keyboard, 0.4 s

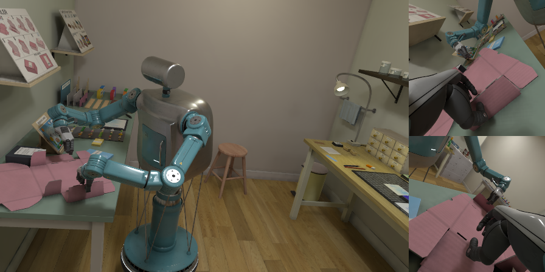R -551 704 1394, 11 98 -14, 60 -18 -78, 10, tips 17 29 107, 17 65 107, 6 43 74. L -392 721 1152, -14 98 15, 64 21 -74, 11, tips 18 -28 107, 17 -65 108, 6 -44 74. Base. Camera 1570, 5 34 94, 99 -16 0

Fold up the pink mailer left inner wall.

R> d14 r2 s13 e1 L> d4 f2 s4 x1
